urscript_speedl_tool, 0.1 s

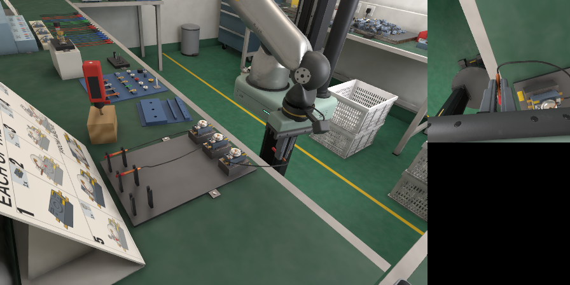R 208 415 528, -2 100 3, -92 -1 -38, 6. Base. Camera 503, 5 60 80, 100 -8 0

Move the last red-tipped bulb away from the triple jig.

speedl(in_tool([0.039, 0.010, -0.021, -0.01, 0.07, 0.53]), a=5)
rq_move(238)
set_base([0.000, 0.000, 0.00])
